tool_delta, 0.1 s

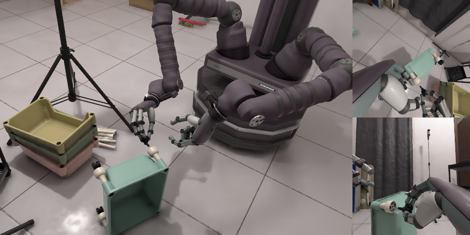R -37 710 746, 11 54 -83, -67 -58 -46, 16, tips 15 26 139, 24 57 140, 7 58 140, -9 36 57, -23 36 52. L 57 625 693, -75 48 45, 3 -66 75, 18, tips 15 -18 139, 15 -66 141, 7 -35 79, -9 -32 70, -22 -32 62. Camera 1024, 7 63 77, 99 -11 0

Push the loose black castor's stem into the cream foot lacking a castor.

R501501503500499500485t501527491i497488495m499486493r500499500l500500500 L499500500500500500500t500500500i500499500m500500500r500500500l500500500
